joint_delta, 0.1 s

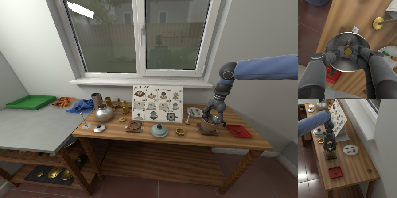R joints -27 117 23 117 -73 18 122, 597 -544 95, 0 0 -100, 99 17 0, 14, tips 0 -20 176, 15 17 178, -15 17 178. Torso joints 524. Base. Camera 143 -23 576, 86 -15 -49, -17 -98 0

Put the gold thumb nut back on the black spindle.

R493495510500494498715486t500514495i500488496m500491497 B500500500
